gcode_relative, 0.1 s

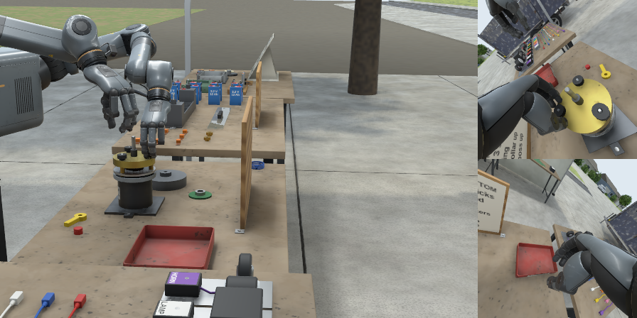R 672 -224 292, 1 0 -100, 97 -25 1, 33, tips 17 22 123, 26 71 125, 6 72 125, -13 41 67. L 596 19 163, 1 0 -100, -41 91 0, 32, tips 17 -22 124, 26 -71 125, 6 -71 124, -13 -40 67. Base. Camera 1490 -1343 591, -40 87 -27, 91 42 1

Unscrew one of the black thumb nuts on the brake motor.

T2 G91 G1 X1.4 Y-4.8 Z0.6 A-0.2 B0.0 C-0.8 S32.3
